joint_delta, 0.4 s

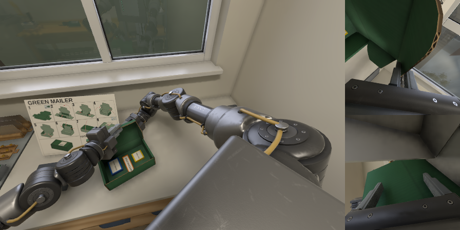R joints 66 21 -105 28 -42 87 -67, 588 -175 873, -20 96 -19, -7 -21 -97, 100. L joints 62 15 -88 107 -4 -37 -4, 527 -152 1019, 50 -81 -29, 40 -8 91, 9. Torso joints 770. Base. Camera 108 -56 1468, 51 -49 -71, -69 -72 0

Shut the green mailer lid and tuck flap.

R498499501499502501500500 L368484403413886697040499 B500500500
